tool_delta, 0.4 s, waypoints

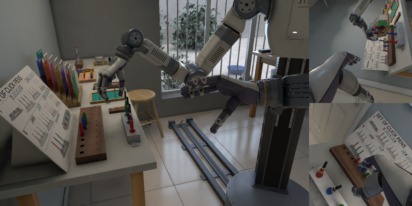R -167 300 802, -4 100 -4, -77 -5 -63, 47, tips 15 16 124, 24 78 126, 6 77 125, -10 40 66, -22 39 59. L 105 245 519, -83 52 -19, 47 49 -74, 96, tips 15 12 123, 21 -106 124, 4 -106 125, -13 -107 122, -28 -104 102. Base. Camera 453, -1 39 92, 100 4 0

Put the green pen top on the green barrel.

R471532519502497543478t500511499i500487499m500487499r500500500l500500500 L500500500 B500500500
